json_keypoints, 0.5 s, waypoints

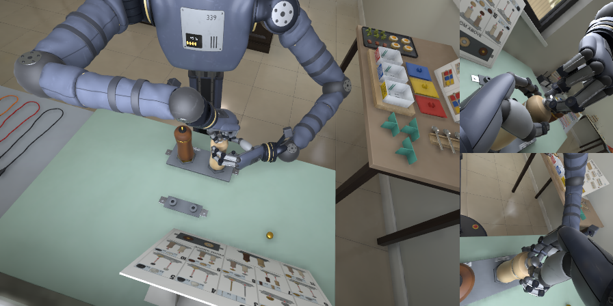R 379 64 185, 0 1 -100, -57 82 1, 11, tips 12 32 124, 25 57 126, 6 59 125, -10 40 60, -21 40 54. L 382 67 150, -50 -87 1, -87 50 0, 46, tips 15 -15 124, 23 -76 126, 6 -77 125, -10 -43 56, -22 -42 51. Base. Camera 788 42 711, -55 8 -83, 1 100 9
{"right": {"points": [379.8, 63.1, 304.9, 388.0, 51.1, 184.8, 370.5, 76.3, 185.1], "thumb": [12.0, 32.3, 124.3], "index": [24.6, 57.3, 125.9], "middle": [5.7, 58.8, 125.0], "ring": [-9.7, 40.2, 60.1], "little": [-20.9, 39.9, 54.3]}, "left": {"points": [441.5, 170.7, 149.8, 353.1, 83.1, 150.5, 410.7, 50.1, 150.5], "thumb": [14.8, -15.1, 124.1], "index": [23.4, -75.8, 125.6], "middle": [6.3, -77.1, 125.0], "ring": [-10.2, -43.2, 55.9], "little": [-21.9, -41.8, 50.9]}, "base": [0.0, 0.0, 0.000]}

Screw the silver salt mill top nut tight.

{"right": {"points": [380.2, 63.8, 305.0, 383.3, 54.1, 185.0, 377.0, 73.2, 185.0], "thumb": [21.0, 62.4, 111.3], "index": [20.5, 41.5, 118.8], "middle": [5.8, 45.3, 117.8], "ring": [-9.7, 41.1, 57.2], "little": [-21.1, 40.9, 51.9]}, "left": {"points": [441.3, 170.4, 149.2, 359.5, 78.9, 149.7, 404.3, 53.4, 149.4], "thumb": [17.9, -47.1, 116.2], "index": [21.9, -60.6, 122.4], "middle": [5.6, -59.2, 119.7], "ring": [-10.6, -42.7, 55.4], "little": [-21.5, -41.8, 50.8]}, "base": [0.2, 0.0, 0.000]}
